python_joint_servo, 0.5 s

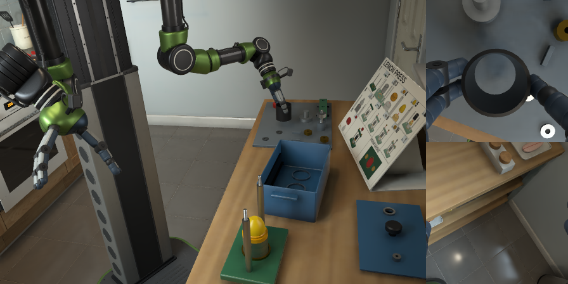R joints 33 -11 135 41 -105 53, 455 -355 333, 67 -24 -71, 1 -95 32, 126, tips 0 -75 146, 12 74 147, -12 74 147. L joints 79 -10 98 44 -93 54, 245 539 92, 23 26 -94, 76 -64 1, 52, tips 0 35 145, 12 -34 147, -12 -35 147. Torso joints 828. Base. Camera 1102 -579 707, -67 58 -47, 69 72 -9
right.servo_j([0.583, -0.193, 2.357, 0.719, -1.836, 0.921])
right.gripper.move(0.126)
right.move_thumb(0.000, -0.075, 0.146)
right.move_index(0.012, 0.074, 0.147)
right.move_middle(-0.012, 0.074, 0.147)
left.servo_j([1.381, -0.180, 1.708, 0.772, -1.624, 0.935])
left.gripper.move(0.052)
left.move_thumb(0.000, 0.035, 0.145)
left.move_index(0.012, -0.034, 0.147)
left.move_middle(-0.012, -0.035, 0.147)
torso.move(0.828)
base.move(0.000, 0.000, 0.000)

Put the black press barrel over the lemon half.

right.servo_j([0.584, -0.193, 2.357, 0.720, -1.837, 0.920])
left.servo_j([1.233, -0.219, 1.862, 0.766, -1.828, 0.898])
left.gripper.move(0.038)
left.move_thumb(0.000, 0.024, 0.143)
left.move_index(0.012, -0.026, 0.146)
left.move_middle(-0.012, -0.026, 0.146)
